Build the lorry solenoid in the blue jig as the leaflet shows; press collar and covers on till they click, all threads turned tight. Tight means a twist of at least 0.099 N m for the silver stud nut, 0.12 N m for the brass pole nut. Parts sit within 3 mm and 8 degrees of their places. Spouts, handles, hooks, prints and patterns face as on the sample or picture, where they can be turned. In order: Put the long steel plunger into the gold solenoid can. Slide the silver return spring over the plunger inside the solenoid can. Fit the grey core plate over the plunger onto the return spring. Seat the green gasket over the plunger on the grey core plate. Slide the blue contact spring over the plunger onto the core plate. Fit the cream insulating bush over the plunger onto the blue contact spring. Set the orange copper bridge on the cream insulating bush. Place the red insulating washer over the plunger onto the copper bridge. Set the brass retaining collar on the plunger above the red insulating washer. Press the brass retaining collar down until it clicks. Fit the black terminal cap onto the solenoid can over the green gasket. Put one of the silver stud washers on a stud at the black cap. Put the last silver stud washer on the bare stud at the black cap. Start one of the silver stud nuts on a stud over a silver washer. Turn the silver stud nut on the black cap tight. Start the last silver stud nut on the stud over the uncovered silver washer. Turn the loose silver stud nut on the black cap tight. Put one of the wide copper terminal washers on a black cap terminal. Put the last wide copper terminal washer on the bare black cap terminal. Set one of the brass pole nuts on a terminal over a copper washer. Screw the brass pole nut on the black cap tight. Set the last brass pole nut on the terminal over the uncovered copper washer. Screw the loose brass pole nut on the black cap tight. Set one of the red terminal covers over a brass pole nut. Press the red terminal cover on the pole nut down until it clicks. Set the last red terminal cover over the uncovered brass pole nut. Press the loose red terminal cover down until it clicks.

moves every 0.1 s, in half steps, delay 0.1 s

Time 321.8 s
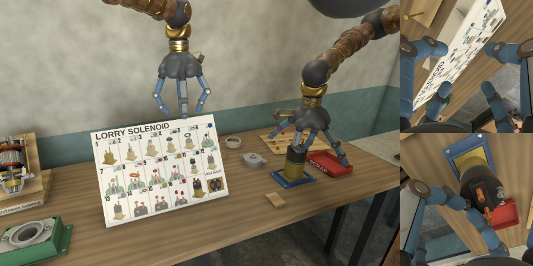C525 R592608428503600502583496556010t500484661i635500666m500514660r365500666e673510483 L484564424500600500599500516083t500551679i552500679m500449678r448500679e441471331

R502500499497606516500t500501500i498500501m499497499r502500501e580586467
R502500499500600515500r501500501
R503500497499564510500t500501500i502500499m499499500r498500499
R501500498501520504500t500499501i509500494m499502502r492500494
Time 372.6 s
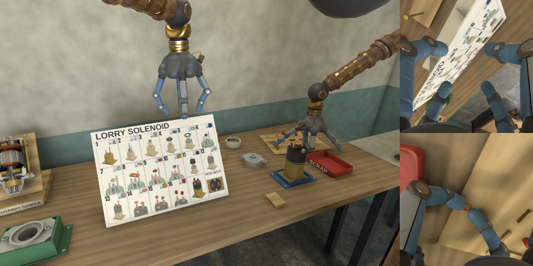C525 R625641486500600500520500598010t500486663i646500658m500515663r354500658e706505477 L484563424500600500599500516083t500551679i552500679m500449678r448500679e441471331

Rt500500499m500499499
Rt500504497i495500504m500494496r504500503
Ri492500506r507500506
Ri492500506r508500506
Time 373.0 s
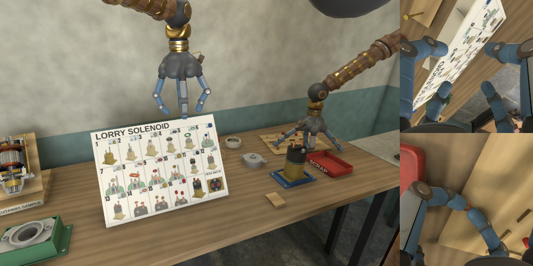C525 R625641486500600500520500598008t500486663i642500661m500515663r358500660e706505477 L484564424500600500599500516083t500551679i552500679m500449678r448500679e441471331

R502496499i492500506r508500506
R502488499i493500505r508500506
R502480499i493500505r508500505
R501472498i492500505r508500505
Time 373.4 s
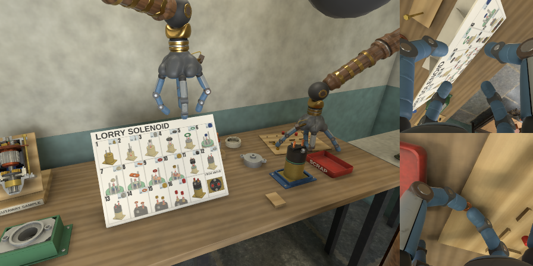C525 R625639486500600500520500598008t500487663i633500667m500515663r367500668e706503478 L484563424500600500599500516083t500551679i552500679m500449678r448500679e441471331

R501468498i493500504r508500505
R502466499i494500504r508500504
R502478499i495500503r507500504
Ri496500503
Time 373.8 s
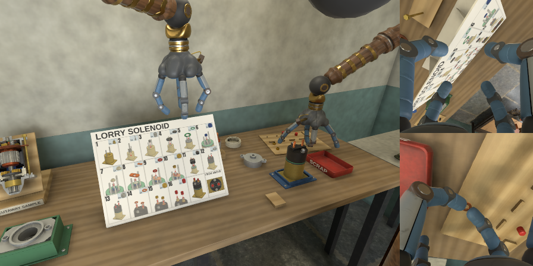C525 R625633486500600500520500598008t500487663i626500672m500515663r377500673e707499478 L484563424500600500599500516083t500551679i552500679m500449678r448500679e441471331

Ri495500503
hold
R501496498
R496484491500498500500
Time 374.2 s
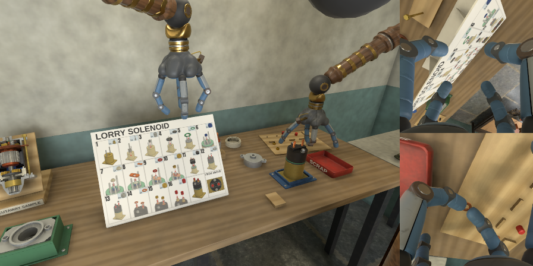C525 R625633486500600500520500598008t500487663i622500674m500515663r379500674e707499478 L484563424500600500599500516083t500551679i552500679m500449678r448500679e441471331

R491468481500494500500
R481456463500488500500
R471446450500484500500
R461438434500478500500
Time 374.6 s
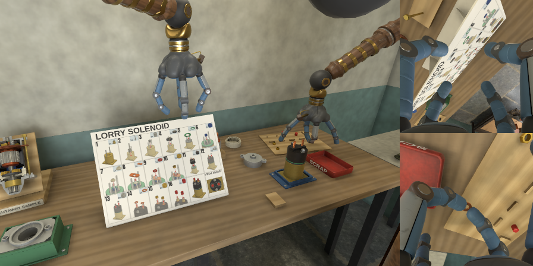C525 R621624479500600500512500599008t500487663i621500674m500515663r379500674e705493479 L484563424500600500599500516083t500551679i552500679m500449678r448500679e441471331

R455432425500474500500
R452432420498474499500e456472514
R451432419498474499500
R451432417498474499500
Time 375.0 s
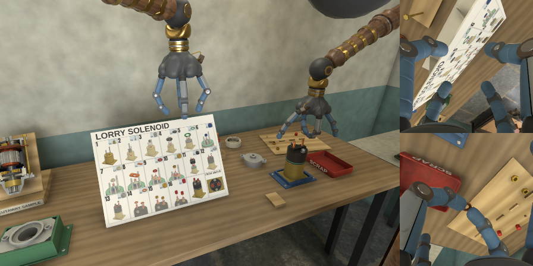C525 R610609462500600500493500600008t500487663i621500674m500515663r379500674e697485482 L484564424500600500599500516083t500551679i552500679m500449678r448500679e441472331

R451432417500474500500
R451436417500474500500
R454440420498476499500
R458452428498480501500
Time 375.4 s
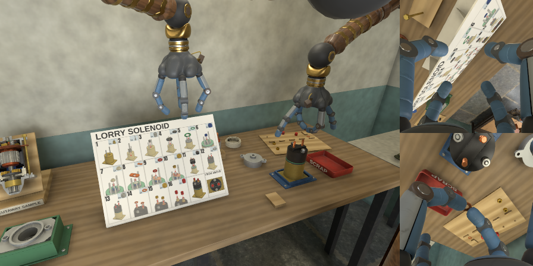C525 R599595445500600501474500596008t500487663i621500674m500515663r379500674e682478485 L484564424500600500599500516083t500551679i552500679m500449678r448500679e441471331

R467468442498484501500
R480494463498490499500
R493514481
R500514494
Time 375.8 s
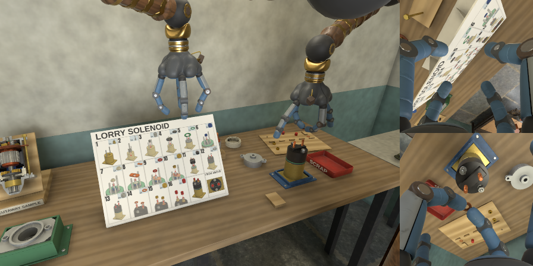C525 R593593436501600500466500594008t500487663i621500674m500515663r379500674e673478486 L484564424500600500599500516083t500551679i552500679m500449678r448500679e441471331

hold
hold
hold
hold
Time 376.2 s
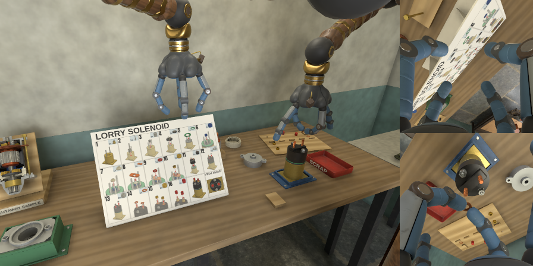C525 R593593436500600500466500594008t500487663i621500674m500515663r379500674e673478486 L484563424500600500599500516083t500551679i552500679m500449678r448500679e441471331

hold
R502500499
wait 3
R503512497
R504524495
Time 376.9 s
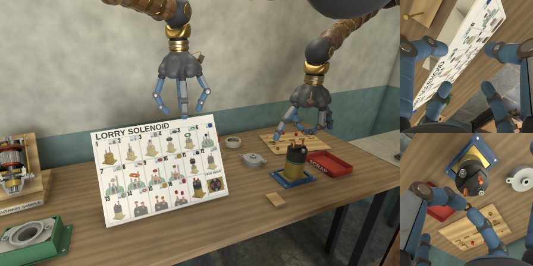C525 R593594436500600500466500594008t500487663i621500674m500515663r379500674e673479486 L484563424500600500599500516083t500551679i552500679m500449678r448500679e441471331

R504528495
R503524497
R502518499
R502512499
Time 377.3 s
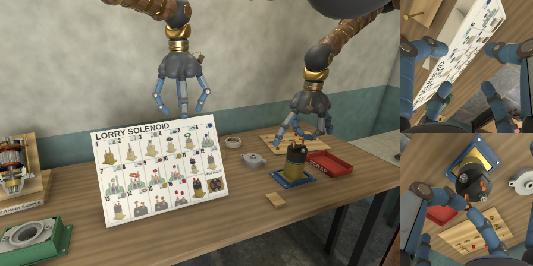C525 R593599435501600500466501594008t500487663i621500674m500515663r379500674e671484486 L484564424500600500599500516083t500551679i552500679m500449678r448500679e441471331

R502508499
R502504499
R502502499
R502504499
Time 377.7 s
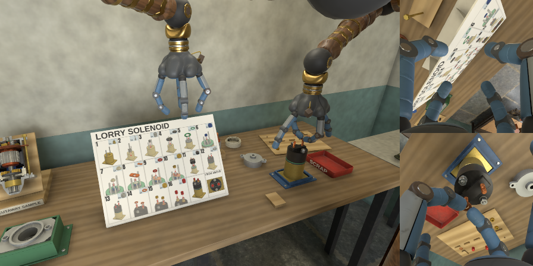C525 R593601435500600500466501594008t500487663i621500674m500515663r379500674e671485486 L484563424500600500599500516083t500551679i552500679m500449678r448500679e441471331

R502506499
R502508499
R502512499
R502518499
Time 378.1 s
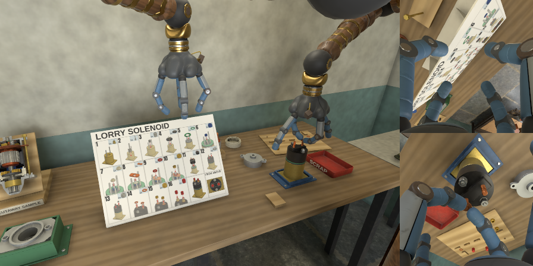C525 R593603435500600500466501594008t500487663i621500674m500515663r379500674e671486486 L484563424500600500599500516083t500551679i552500679m500449678r448500679e441471331

R502518499
R502516499
R502510499
R502506499
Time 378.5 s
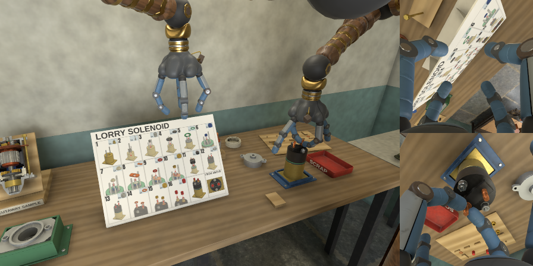C525 R593607435501600500466501594008t500487663i621500674m500515663r379500674e670489486 L484563424500600500599500516083t500551679i552500679m500449678r448500679e441471331

hold
hold
hold
hold
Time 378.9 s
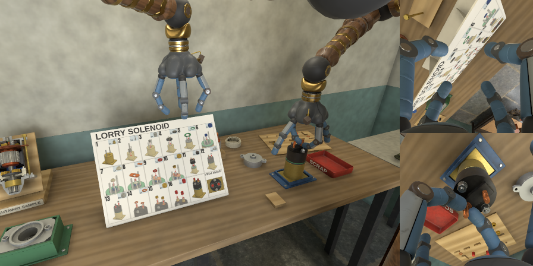C525 R593607435500600500466500594008t500487663i621500674m500515663r379500674e670489486 L484564424500600500599500516083t500551679i552500679m500449678r448500679e441471331

hold
Rt500503498m500496497
Rt500501499m500499499
Rt500499500m500501500
Rt500498500m500502500
Rt500497500m500502500
Rt500496500i502500499m500504500r498500499
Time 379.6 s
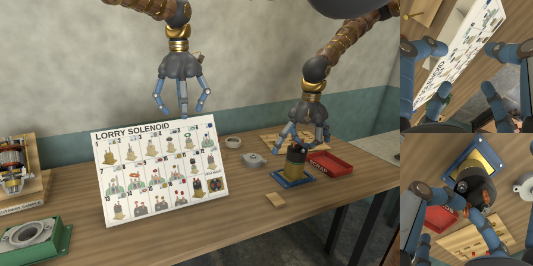C525 R593607435500600500466500594012t500485663i621500674m500516663r379500674e670489486 L484563424500600500599500516083t500551679i552500679m500449678r448500679e441471331

Rt500493500i512500493m500506500r488500493
Ri518500489r482500489
Ri518500488r482500488
Rt500499500i513500490r487500490
